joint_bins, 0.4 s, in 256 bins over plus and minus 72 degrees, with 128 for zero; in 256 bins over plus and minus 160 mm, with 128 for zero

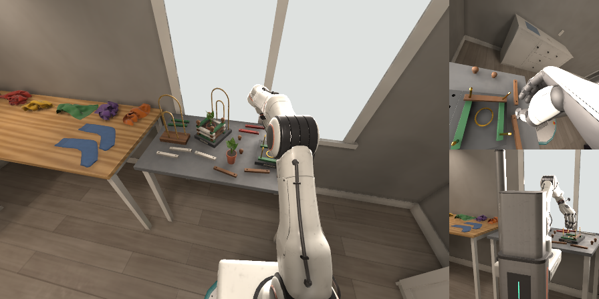R joints -3 48 63 -66 117 98, 681 -77 151, 2 -1 -100, -64 -77 0, 26, tips 21 43 177, 30 90 179, 6 90 178, -18 91 173, -39 93 156. Torso joints 502. Base. Camera 24 160 791, 71 3 -70, 4 -100 0

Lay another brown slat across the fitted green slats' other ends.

124 139 116 136 152 152 47 128 128 128 128 128 128 128 128 128 128 128 128 128 128 128 128 128 128 128
